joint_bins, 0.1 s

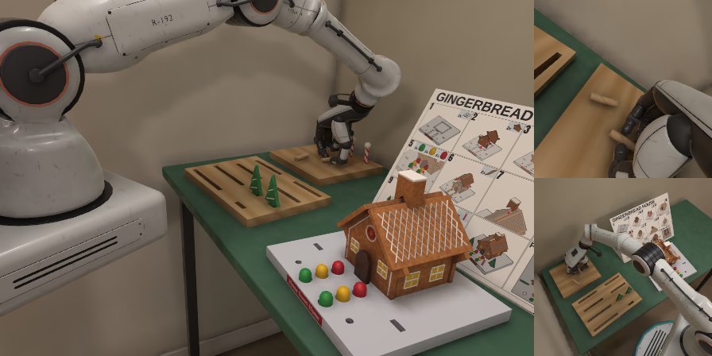R joints 15 67 51 23 71 -118, 804 -56 798, 1 0 -100, 46 89 0, 5, tips 25 48 155, 25 88 156, 9 62 106, -14 57 94, -31 56 85. Torso joints 523. Base. Camera -176 -561 1181, 75 55 -37, 60 -80 3

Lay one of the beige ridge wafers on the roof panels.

128 128 128 128 128 128 7 128 130 128 128 128 128 128 128 128 128 128 128 128 128 128 128 128 128 128
